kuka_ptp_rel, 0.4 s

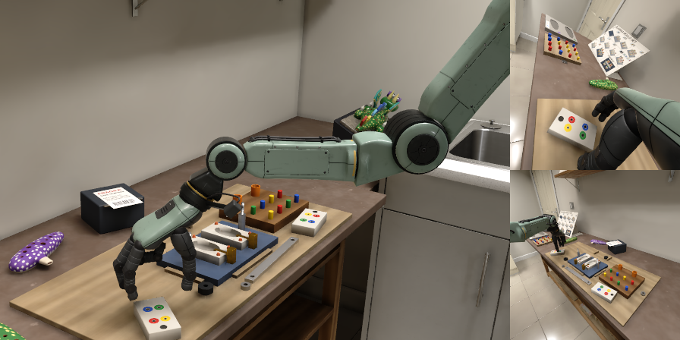R joints -54 27 63 9 -54 -15, 437 575 877, -1 -1 -100, 40 92 -1, 80, tips 19 7 149, 31 106 150, 8 105 150, -14 49 80. Torso joints 775. Base. Camera -459 1140 1477, 71 -62 -33, -64 -76 5

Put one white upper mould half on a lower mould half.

PTP_REL {A1 0.28, A2 3.20, A3 -7.13, A4 4.84, A5 2.59, A6 -8.96}
